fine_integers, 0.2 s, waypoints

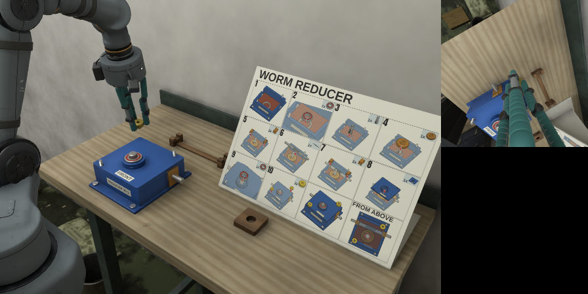R 513 177 92, 16 4 -99, 95 26 16, 28. Camera -104 -605 629, 65 53 -54, 62 -78 -1
51293,17728,9208,18442,24123,1951,2848

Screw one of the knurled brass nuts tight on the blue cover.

50759,12948,10608,16970,23932,3322,1781
